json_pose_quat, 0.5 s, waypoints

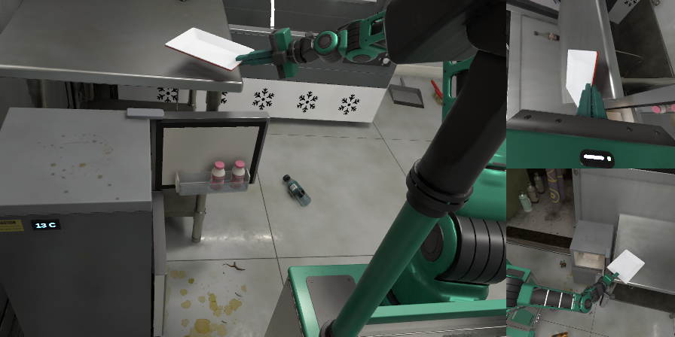R 991 236 907, 48 74 -47, -25 -39 -88, 2. Camera -111 469 1473, 72 -23 -66, -15 -97 17
{"arm": {"position": [0.991, 0.236, 0.907], "rotation": [0.496, -0.821, 0.243, -0.146], "gripper": 0.002}}

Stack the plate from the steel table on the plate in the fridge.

{"arm": {"position": [0.845, 0.218, 0.882], "rotation": [0.520, -0.850, 0.074, -0.046], "gripper": 0.000}}
